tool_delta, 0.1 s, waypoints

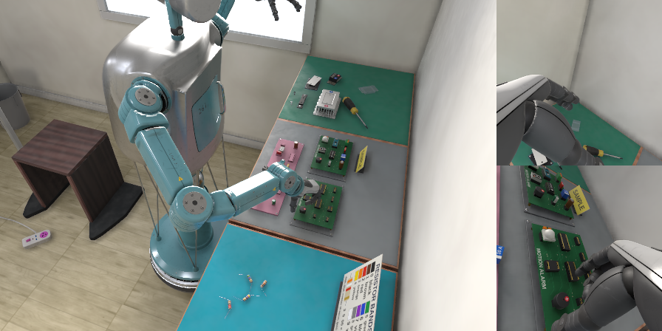R 178 974 776, 0 100 0, 90 -1 44, 50, tips 14 6 126, 20 91 128, 5 51 105. L 145 622 1414, 57 57 -60, -75 5 -66, 96, tips 15 12 123, 21 -106 124, 4 -106 125. Base. Camera 1020, 0 72 70, 100 0 0

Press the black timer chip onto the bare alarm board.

R500500500500500500520t500482497i495514497m501494473 L499501500 B500501500
